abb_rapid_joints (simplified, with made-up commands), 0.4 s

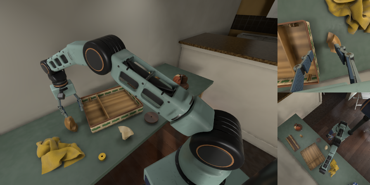R joints -34 59 -1 54 1 67 22, 584 362 134, 1 -1 -100, -19 98 -1, 72. Torso joints 369. Base. Camera -48 252 643, 72 -36 -60, -45 -89 -1
MoveAbsJ [-33.8,58.8,-1.1,54.5,0.6,66.6,21.9], v10, fine, tool0;
g_MoveTo 72.5;
Set_torso [369.2];
Set_base [0.0,0.0,0.0];

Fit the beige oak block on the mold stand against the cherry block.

MoveAbsJ [-33.7,58.8,-1.1,54.6,0.6,66.5,21.9], v80, fine, tool0;
Set_base [-5.7,24.6,0.0];
